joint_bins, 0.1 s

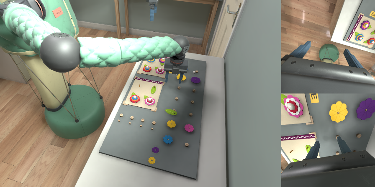R joints 102 41 -114 93 -81 74 -46, 851 -238 60, 0 1 -100, 100 7 0, 58. L joints 94 49 -84 118 -84 96 -110, 669 177 208, 0 0 -100, 0 -100 0, 110. Torso joints 581. Camera 839 -1006 739, -14 68 -72, 98 21 0

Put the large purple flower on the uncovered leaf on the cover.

125 120 130 116 130 130 120 134 128 128 128 128 128 128 128 255 128
